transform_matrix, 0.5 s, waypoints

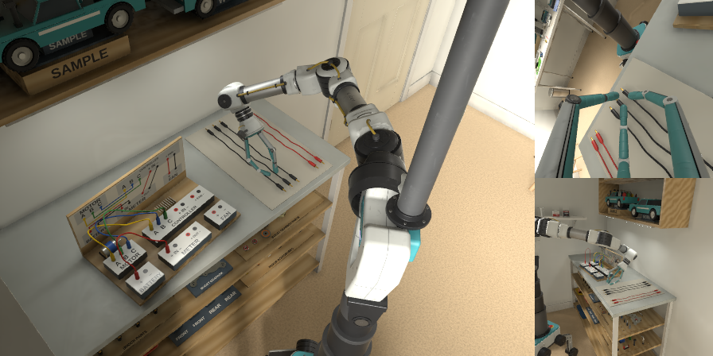R 312 -521 870, -55 40 -73, 60 -42 -68, 20, tips 0 -17 199, 14 8 199, -15 8 199. Base. Camera 180 654 2107, 9 -67 -73, -98 -17 4
matrix: 0.580 0.597 -0.554 0.312 0.815 -0.418 0.402 -0.521 0.008 -0.685 -0.729 0.870; gripper: 0.020; thumb: 0.000 -0.017 0.199; index: 0.014 0.008 0.199; middle: -0.015 0.008 0.199
base: 0.000 0.000 0.000

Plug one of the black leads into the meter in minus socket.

matrix: 0.586 0.591 -0.555 0.310 0.811 -0.427 0.401 -0.526 0.000 -0.685 -0.729 0.848; index: 0.013 0.009 0.199
